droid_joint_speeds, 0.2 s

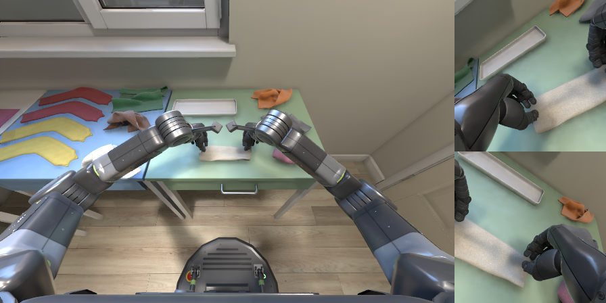R joints 50 26 -49 111 -153 91 -122, 502 -72 800, -5 14 -99, 100 0 -5, 7, tips 15 36 124, 21 58 125, 4 59 126, -12 59 122, -28 61 109. L joints 55 33 -56 113 33 -87 64, 498 90 801, -5 -14 -99, -100 0 5, 10, tips 15 -34 124, 21 -59 125, 4 -59 125, -13 -60 122, -28 -62 110. Torso joints 215. Base. Head 0 48. Camera 130 0 1290, 58 0 -82, 0 -100 0

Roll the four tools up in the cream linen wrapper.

[-0.09, 0.06, -0.05, 0.11, -0.14, -0.09, 0.05, 0.92, 0.000, 0.000, 0.000, 0.000, 0.000, 0.000, 0.000, 0.000, 0.000, 0.000, 0.000, 0.000, 0.000, 0.000, 0.000, -0.10, 0.06, -0.04, 0.10, -0.18, 0.10, 0.06, 0.84, 0.002, 0.005, -0.002, 0.000, -0.013, 0.000, 0.000, -0.015, 0.000, 0.000, -0.012, 0.000, 0.005, -0.013, 0.000, 0.000, 0.000, 0.000, 0.00, 0.00, 0.00]
